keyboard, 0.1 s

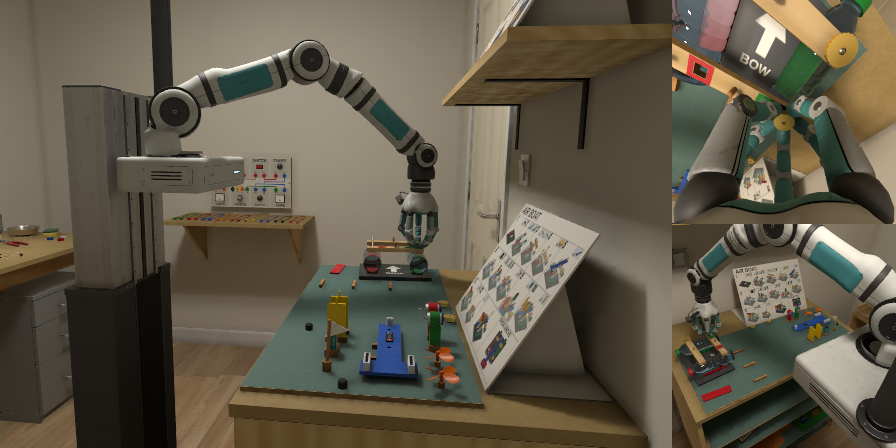R 242 266 1385, 0 100 -1, 91 0 -42, 19, tips 0 -18 145, 17 -5 145, 11 14 146, -11 14 146, -16 -5 145. Base. Camera 1245, 0 15 99, 100 -1 0

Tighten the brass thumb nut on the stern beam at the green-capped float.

> e12 x15
